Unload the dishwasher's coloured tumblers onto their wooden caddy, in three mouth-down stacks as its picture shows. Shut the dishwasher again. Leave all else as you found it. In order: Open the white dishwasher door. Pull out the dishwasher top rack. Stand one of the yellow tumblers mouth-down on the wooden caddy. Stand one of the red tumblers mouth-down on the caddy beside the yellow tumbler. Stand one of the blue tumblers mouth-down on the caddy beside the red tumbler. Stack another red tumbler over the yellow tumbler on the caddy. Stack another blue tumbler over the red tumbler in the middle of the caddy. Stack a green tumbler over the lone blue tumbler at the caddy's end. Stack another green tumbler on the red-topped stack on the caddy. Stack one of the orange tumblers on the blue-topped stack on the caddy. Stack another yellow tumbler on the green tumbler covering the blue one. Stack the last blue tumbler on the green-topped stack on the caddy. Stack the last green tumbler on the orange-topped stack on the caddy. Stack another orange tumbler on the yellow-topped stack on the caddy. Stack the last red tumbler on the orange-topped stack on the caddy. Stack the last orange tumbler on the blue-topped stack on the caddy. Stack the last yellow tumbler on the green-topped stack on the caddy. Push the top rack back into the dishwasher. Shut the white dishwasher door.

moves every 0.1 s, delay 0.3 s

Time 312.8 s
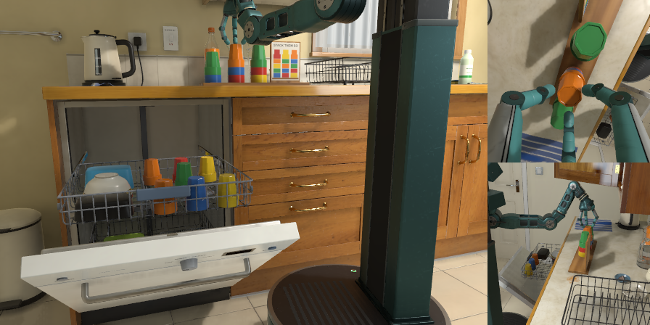C511 R492450628501599514503514401054t500465652i530517653m469518652e513450572

R483529455513505505500
R489538449511504504500
R495540448508504502500
R499541448505504501500
R501542448503503502500
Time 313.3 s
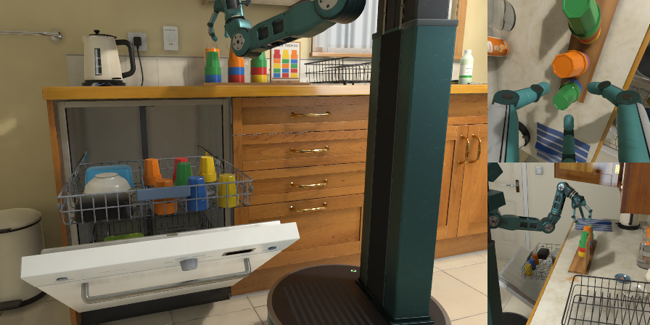C511 R482451615495592538492538408070t500457652i537521652m462522652e502466560

R502542448502503502500
R503542448501503501500
R503542449501503501500
R503545451500503502500
R501549457499502502500
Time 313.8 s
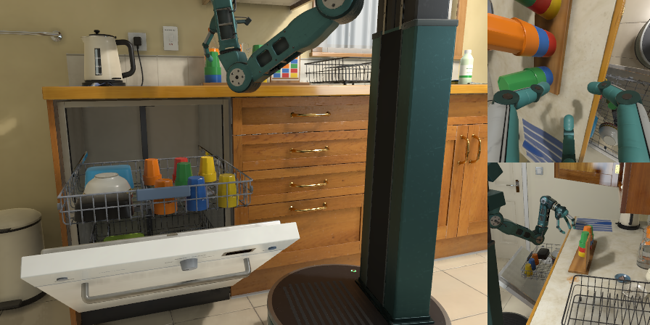C511 R481472588493587548484547413070t500457652i537521652m462522652e500493535

R498553466498501501500
R494559478497501501500
R491563489497500502500
R489564498496499502500
R487563504496499502500
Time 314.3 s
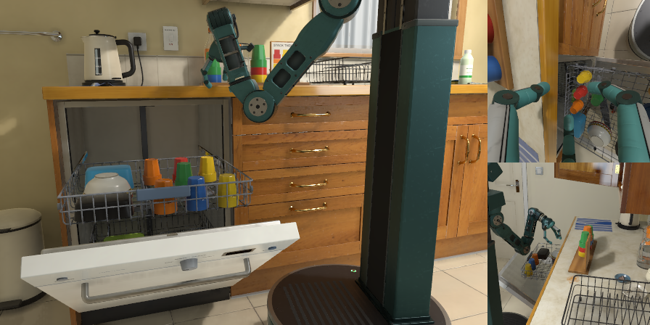C511 R481497565492586550479547414070t500457652i537521652m462522652e512513514

R483559514495498502500
R481556523495497502500
R480550532495497501500
R480544536495498501500
R483534534496498501500
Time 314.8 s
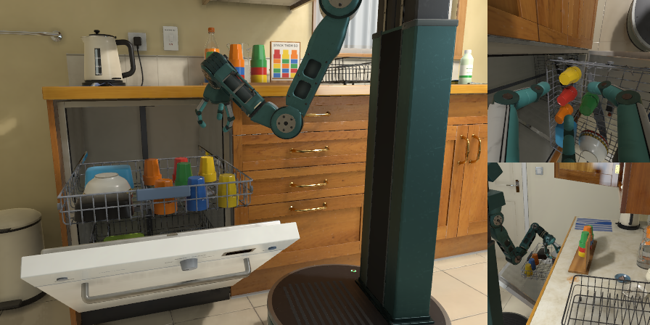C511 R474530564489589544479541411070t500457652i537521652m462522652e530523510

R488524528
R493512517
R497503506
hold
R500499500500500500500
